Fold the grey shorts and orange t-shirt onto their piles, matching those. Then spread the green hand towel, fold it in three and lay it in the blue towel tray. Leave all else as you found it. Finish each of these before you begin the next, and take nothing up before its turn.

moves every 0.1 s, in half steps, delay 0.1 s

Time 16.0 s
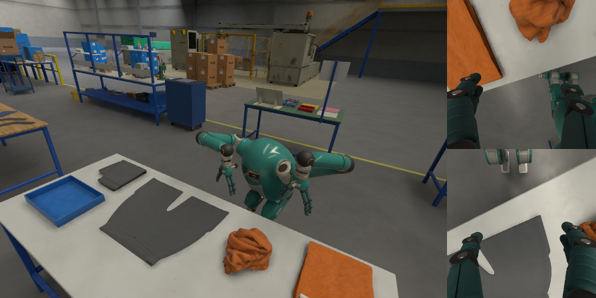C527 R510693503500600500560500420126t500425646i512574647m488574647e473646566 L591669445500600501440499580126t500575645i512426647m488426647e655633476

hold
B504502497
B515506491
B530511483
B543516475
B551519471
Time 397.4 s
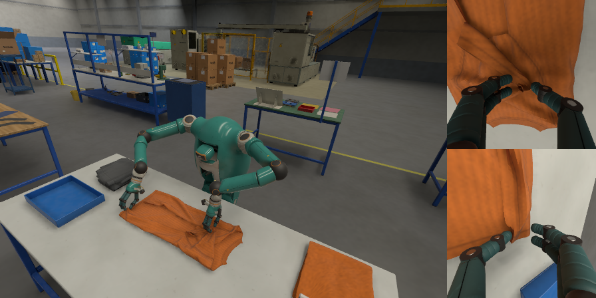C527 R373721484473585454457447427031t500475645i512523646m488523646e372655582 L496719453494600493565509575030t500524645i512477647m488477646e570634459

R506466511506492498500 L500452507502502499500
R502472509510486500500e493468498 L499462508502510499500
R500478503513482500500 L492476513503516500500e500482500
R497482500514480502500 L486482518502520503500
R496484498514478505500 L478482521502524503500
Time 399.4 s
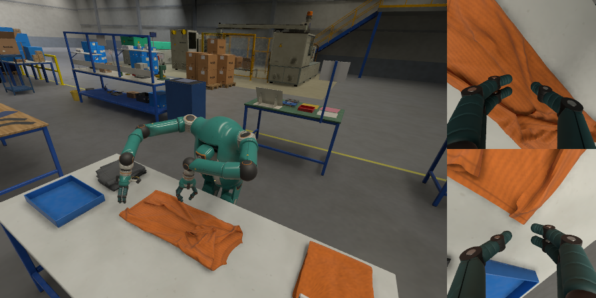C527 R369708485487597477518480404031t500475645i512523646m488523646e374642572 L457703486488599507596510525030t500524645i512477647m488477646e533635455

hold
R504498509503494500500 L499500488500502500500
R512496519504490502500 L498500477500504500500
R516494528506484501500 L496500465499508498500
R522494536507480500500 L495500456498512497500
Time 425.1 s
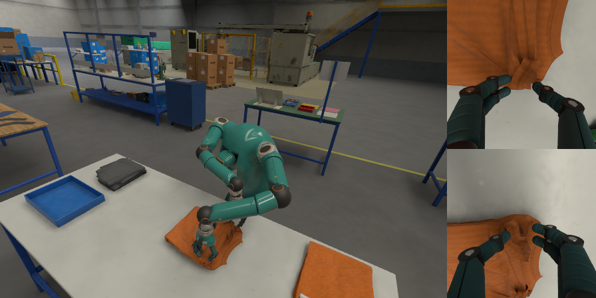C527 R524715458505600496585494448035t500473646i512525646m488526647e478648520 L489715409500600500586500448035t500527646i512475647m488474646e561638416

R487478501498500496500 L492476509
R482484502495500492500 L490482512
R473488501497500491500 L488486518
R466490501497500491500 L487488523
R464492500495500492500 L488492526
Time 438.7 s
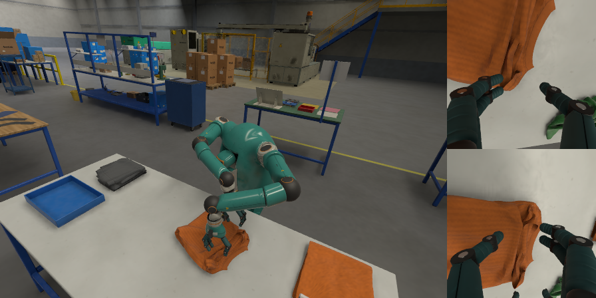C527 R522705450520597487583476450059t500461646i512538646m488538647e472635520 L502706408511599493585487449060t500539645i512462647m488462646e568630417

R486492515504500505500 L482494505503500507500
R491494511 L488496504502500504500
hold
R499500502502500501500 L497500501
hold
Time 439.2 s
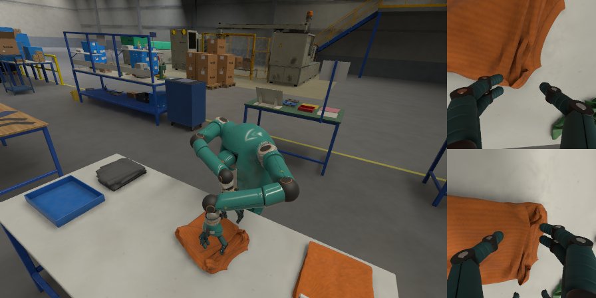C527 R520704452518598489584479450059t500461646i512538646m488538647e471632521 L499705409508600495585491449060t500539645i512462647m488462646e568630417

hold
R494502506 L493500507501502503500t500499500i500501500m500501500
R487502513502502501500t500501500i500499500m500499500 L482502517i500501500m500501500
R479504522501506503500t500505499i500497500m500496500 L470502528502504501500t500495500i500504500m500504500
R474506529502506504500t500503500m500497500 L461502534503506502500t500497500i500503500m500503500
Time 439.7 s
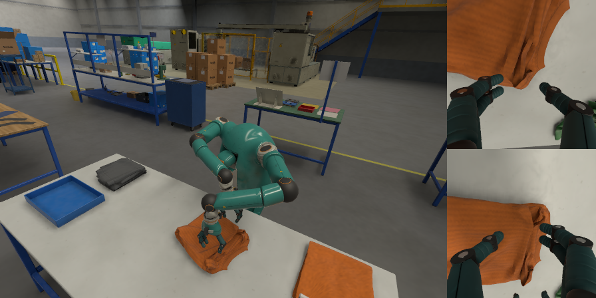C527 R517705455516598489583480448058t500462646i512537646m488537647e468632522 L496705412506600496585492447058t500538645i512463647m488463646e565631416

R470508535502506504500t500508498i500494499m500494499 L453504539502506504500t500491499i500507499m500507499
R468508539504508505500t500502500i500497500m500497500 L450504544502508504500t500498500i500503500m500503500
R467508540505508503500t500506499i500496499m500495499 L449504545504508505500t500494499i500505499m500505499e456506505
R467508540505508503500t500500501i500498501m500498501 L449504545504508505500t500500501i500501501m500501501
R467508540504506505500t500504500i500497500m500497500 L449504545504508505500t500496500i500502500m500502500
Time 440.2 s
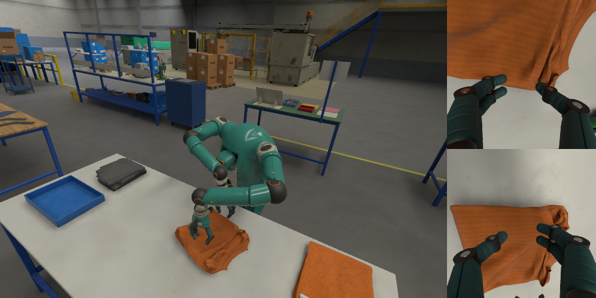C527 R508707465512599491580485442045t500469645i512532646m488531646e458629528 L482706424502600498581497441045t500531645i512469646m488469646e554634417

R465510539504506505500t500500501i500498501e470486521 L449506545504508505500t500500501m500501501
R465510539504508505500t500505499i500497499m500496499e471484522 L447504544504508505500t500495499i500504499m500504499
R465508539504508505500t500501500i500497500m500498500e473488523 L449504545502506504500t500499500i500503500m500503500
R465508539504508505500t500504500m500497500e473490523 L449502545502506504500t500494499i500504500m500504500
R468508539505508503500t500500501i500498501e473490523 L449504545504508505500t500500501i500502501m500502501
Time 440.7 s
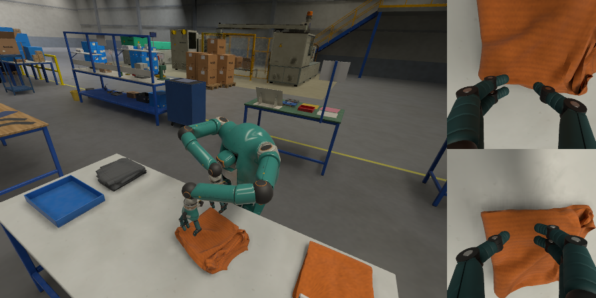C527 R499709476507600494576491436039t500472645i512528646m488528646e450626534 L468707436499600501577502436038t500528645i512472646m488472646e541637420

R470508535503506502500t500505499i500497499m500496499 L454506542504508505500t500495500i500503500m500503500
R473506530502506504500t500500501i500498500m500499500 L457502537502506504500t500501500i500499500m500499500
R479504525502504504500t500499500 L467500529501504503500t500501500i500501500m500501500
R485504519503504502500t500498501 L477502521502504501500
R492502509t500499500 L489502510502502501500
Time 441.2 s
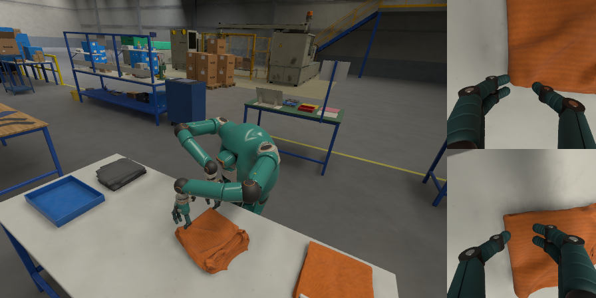C527 R492711484504600496573494432036t500473646i512526646m488526646e445624539 L458708445496600503573505432036t500527645i512474646m488474647e532640424

hold
R500500500
hold
hold
R501504498 L500506500
R501508496 L500512500
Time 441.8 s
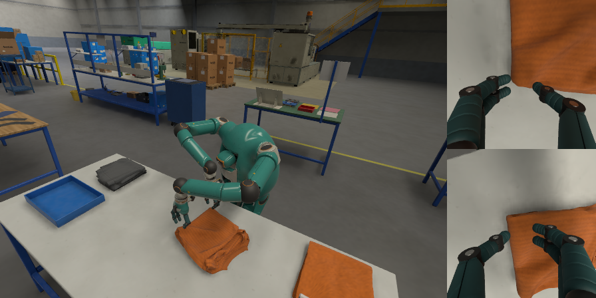C527 R492711484504600496573494432036t500473646i512526646m488526646e445625539 L457708445496600504573505432036t500527645i512474646m488474647e532640424

R503514492502500501500 L498520499498500499500
R504518493502500504500 L498526499
R504524493 L497532501498500496500
R503526492501498503500 L499536502
R502530494502498501500 L500538500
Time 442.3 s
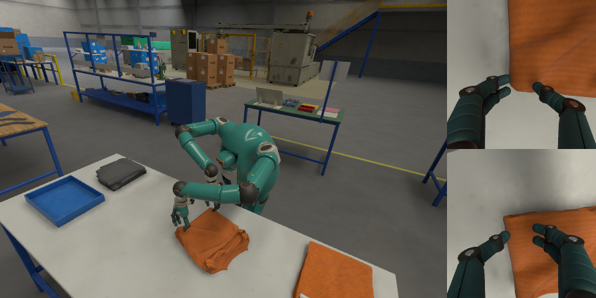C527 R492716482502600498573497432036t500473646i512526646m488526646e447628536 L457715445498600502573503432036t500527645i512474646m488474647e529644425

R501530498502500501500 L500536500498500499500
R500530500 L500532500e493508507
R500528500 L500528500e495506504
R500522500 L500522500
R502520501 L502520501
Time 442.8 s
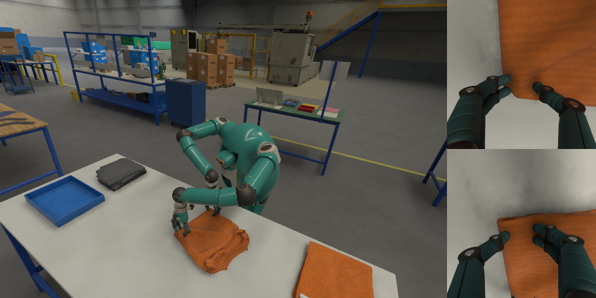C527 R493724482501600499573498432036t500473646i512526646m488526646e449633535 L457724445498600501573502432036t500527645i512474646m488474647e528648426

Li500499500
R500504500 L500502500
hold
hold
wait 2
R500500500502500501500 L500502500
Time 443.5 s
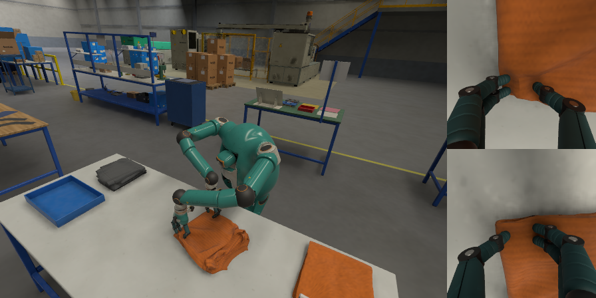C527 R493725482501600498573498432036t500473646i512526646m488526646e449634534 L457725445498600501573502432036t500527645i512474646m488474647e528648427

R500502500 L498504499498500499500
R501504498
L500504500t500500501m500499500
R500504500
R500504500t500501499 L500506500
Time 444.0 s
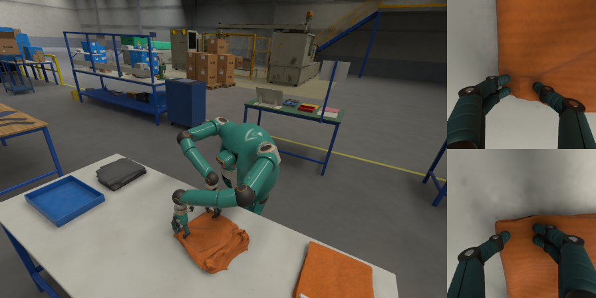C527 R493726482501600499573499432036t500473646i512526646m488526646e449634534 L457726445499600501573501432036t500527646i512474646m488474647e528649427

R500504500
R500504500m500500501
R500504500 L501506498t500501500
R500504500 Li500501500
R500504500t500500501
Lt500501500
hold
Rm500501500
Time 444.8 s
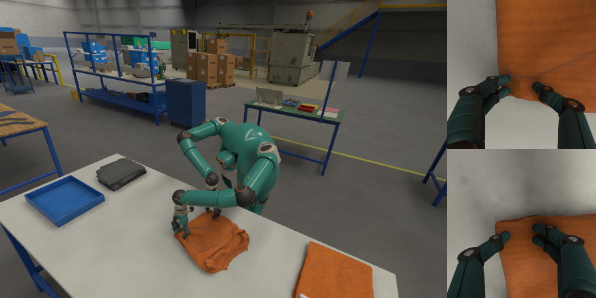C527 R493726482501600499573499432036t500473646i512526646m488526647e449635534 L457726445499600501573501432036t500527645i512474646m488474646e528649427

hold
R500506500498500499500 L500506500502500501500
R500508500498500496500i500501501 L501508498505500503500
R499506502498502496500 L501508498
Rt500502500i500499501m500499500 Lt500499500i500501500m500501500
R500506500t500505499i500496499m500496499 L500508500502500501500t500495499i500504499m500504499
R500506500499500497500t500513496i500490497m500490497 L500506500503500502500t500486496i500511497m500511497
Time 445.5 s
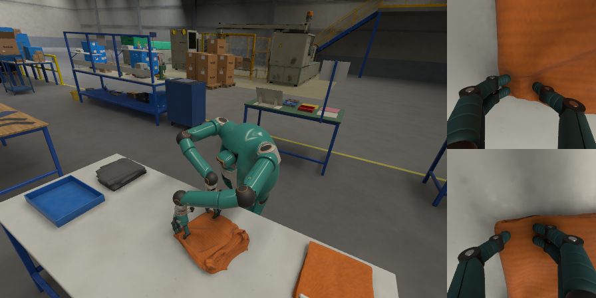C527 R492726482502600497573496431035t500474645i512526647m488526647e448635535 L457726445498600502573503432035t500527645i512475646m488474646e529649426

R500506500498500496500t500522492i500483494m500482495 Lt500476491i500519494m500519494
R500504500498500496500t500528487i500477492m500477492 L500506500503500502500t500471487i500523492m500523492
R500502500497500498500t500523489i500481493m500481493 L500504500502500504500i500519493m500519493
R500502500497500498500t500513495i500487496m500488496 L501502498502500504500t500485494i500514496m500514496
R500504500t500510496i500490497m500490497 L500504500m500513496
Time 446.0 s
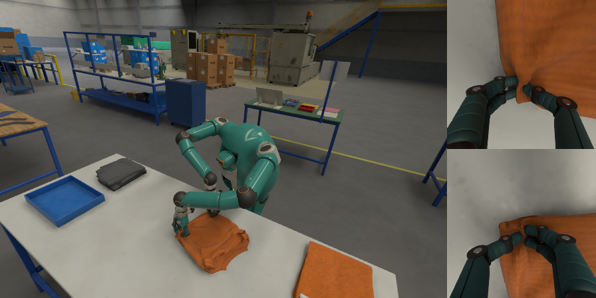C527 R493727482505600495573493432000t500493639i512511642m488510642e447636536 L457727445495600504573506432005t500510640i512488643m488488643e530650426

R498504499498500496500t500509497i500490497m500490497 L500506500503500502500t500484493i500515495m500514495
R498504499t500513494i500487495m500487495 Lt500481490i500517493m500516493
R500506500498500496500t500514493m500486495 L500508500502500501500t500480490i500518493m500517493
Rt500518490i500483493m500483493 L500508500502500501500t500480489i500518492
R500504500497500498500m500482492 L501506498503500502500i500519492
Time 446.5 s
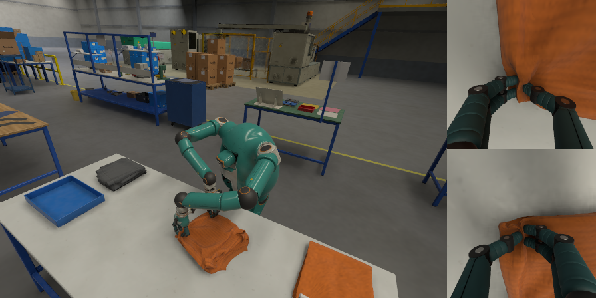C527 R493728482508599493573490432000t500493641i512510644m488510644e445637538 L457727445494600506573509432004t500510641i512488644m488489644e531650425

Rt500519489i500482492 Lt500479488m500518492
R500506500499500497500 L500508500503500502500
R500506500498500496500 L500508500
L500506500501500503500
L500508500501500503500
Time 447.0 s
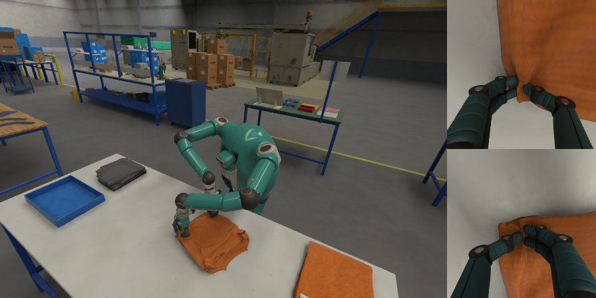C527 R493728482510599491572487432000t500493641i512510644m488510644e444637539 L457727445492599508573512432004t500510641i512488645m488489644e533650425

R500506500 L500508500502500501500
L500506500
hold
L500506500
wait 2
R500500500 L500502500
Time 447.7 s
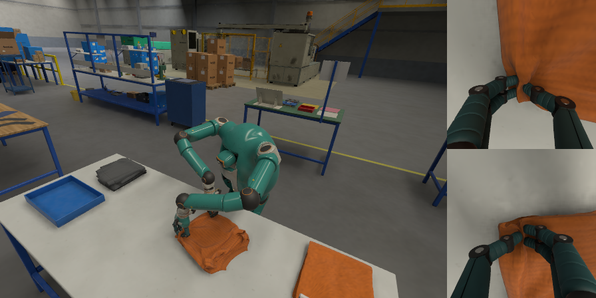C527 R493728482510599491572486432000t500493641i512510644m488510644e444637539 L457727445491599509573513432004t500510641i512488645m488489644e533650424

R501494498502500501500 L501496498499500497500
R502488497503500502500 L502488497498500496500
R505480496503502502500 L502482497497502498500
R505476496504502505500 L503476495495502497500
R505474496504500505500t500520489 L503474495496500495500
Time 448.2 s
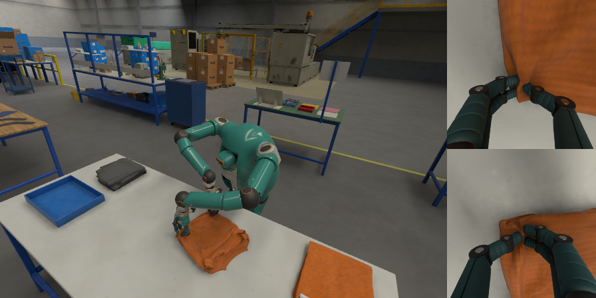C527 R493724481507599493572490431000t500493641i512510644m488510644e445635538 L458723444493600506572509431004t500510641i512489644m488489644e533648424

R506472494505500503500 L503474495496500495500
R506472494507500504500 L505474496496500495500
R506472494506500506500i500481491m500481491 L504474498496502495500
R507472497504502505500 L502474497496502495500
R505474496504502505500t500520488 L503478495496502495500
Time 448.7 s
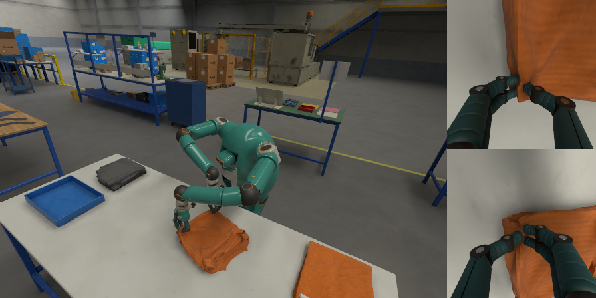C527 R495716480503600497572496431000t500493641i512510644m488510645e449629535 L459716443498600503572503431004t500510642i512489644m488489644e532644424

R504478498 L502478497496500495500t500478488
R504484498503500502500t500521488 L502484497
R502488497 L501490498498500499500i500519491
R501494498502500501500
Rm500480491 L500498500m500519491
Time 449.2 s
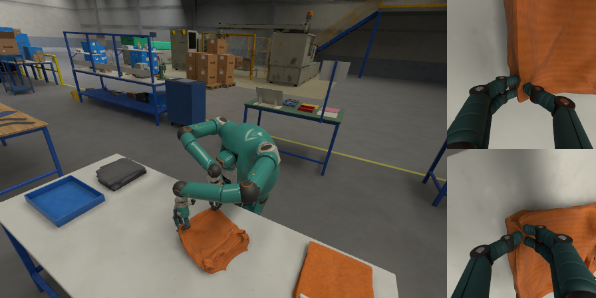C527 R495711479500600500572499430000t500493642i512510645m488510645e450627534 L459712442500600500572500431004t500510642i512489644m488489644e531641424

hold
Rm500480490
Ri500480491m500480490
hold
hold
Rt500522487i500480490 L499502502
hold
Rm500479490
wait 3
R505492496e507490497 L504492498
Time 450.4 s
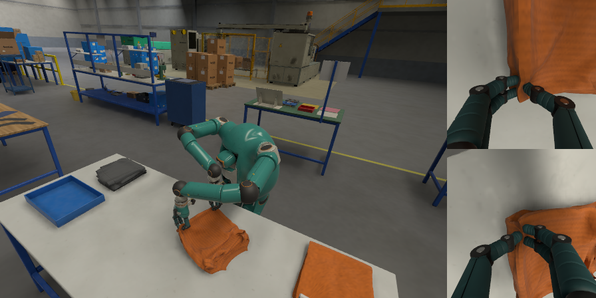C527 R495711479500600500572499430000t500493642i512509645m488509646e450627534 L459712442500600500572500431004t500510642i512489644m488489644e531642424

R507482493e510484495 L507482493
R512470489 L510470488
R516464487 L514464485
R518456483500498500500 L516456482
R518452480 L520452480499498497500
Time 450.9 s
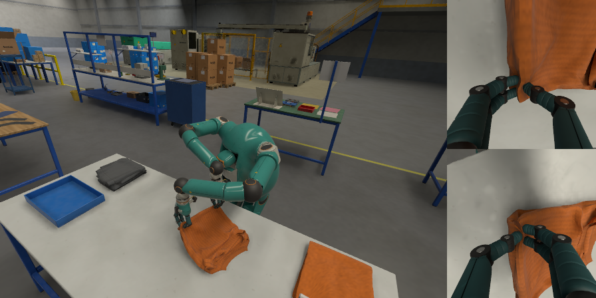C527 R499703476501600500572499431000t500493642i512509645m488509646e454622532 L462703439500600500572500431004t500510642i512489644m488489644e535637423

R516452482502498501500 L520450480
R516452482m500479489 L519448479500498500500e524466492
R515452484502496501500 L520450480502498501500
R514450485502494504500 L521450478502496504500
R514450485504494505500e531470489 L520452477504492505500
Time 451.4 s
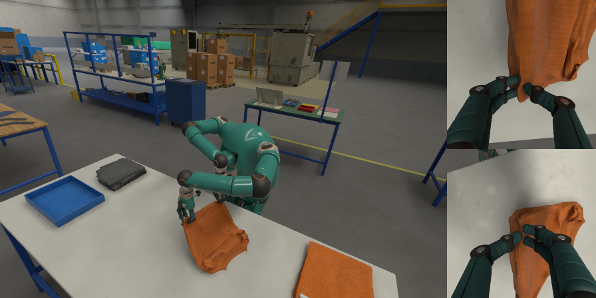C527 R503690472499600501574502433000t500493642i512509645m488509646e459617529 L468690433499600501574501432004t500510642i512489644m488489644e542630420

R514452485504492505500 L521450475504490505500
R513452484506492506500 L524450475504492505500
R512452486506492506500 L522450476506492506500
R512452486505490508500 L522452476506492506500
R509452487505490508500 L522452476504490505500
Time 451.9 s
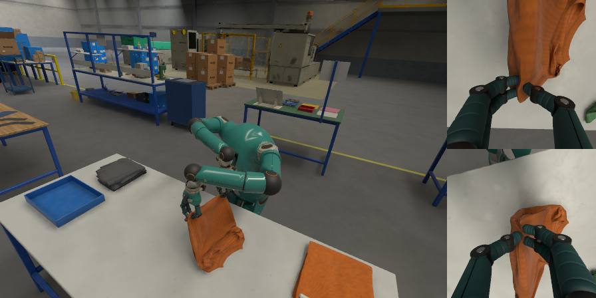C527 R506676468493600505579509439000t500493642i512509645m488509646e469610526 L474676427493600505579509439004t500510642i512489644m488489644e552624419

R505452489504492505500 L521452478504490505500
R504454491504492505500 L520452477506490506500
R500454493505488508500 L519454479506490509500
R498454492505486510500e538474496 L520452480505486510500
R497454493506484513500 L520454480505484510500
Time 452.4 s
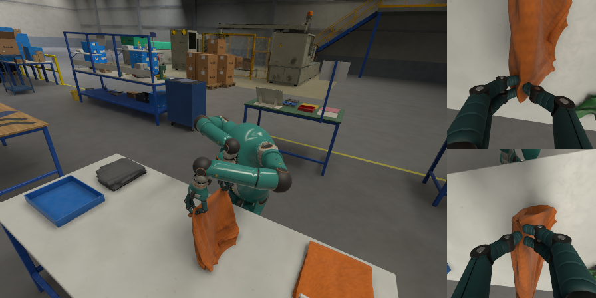C527 R507663465486599509584517448000t500493642i512509645m488509646e477605524 L479663421485599509584517448003t500509642i512489645m488489644e561620418

R496454495506484513500t500523486 L519454481505484510500
R494458494507484512500 L519456481505484510500
R493456493505484510500 L518454480504484512500
R492456495504484512500 L516454482506484513500
R491456496506484513500 L517456485507484512500
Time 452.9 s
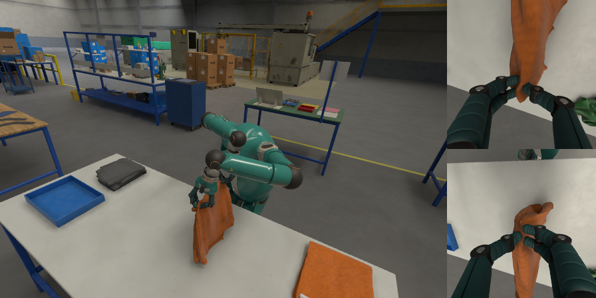C527 R505651463473596510588529462000t500493642i512509645m488509646e487600524 L484651416473596510588529462003t500509642i512489645m488489644e571616419

R491460496505484510500 L516460487505484510500
R491466496503486509500 L513464487503486509500e524484506
R489472498505490508500 L511472490503490507500
R491480499503494507500 L508480491502494504500t500479488i500520491
R496490499
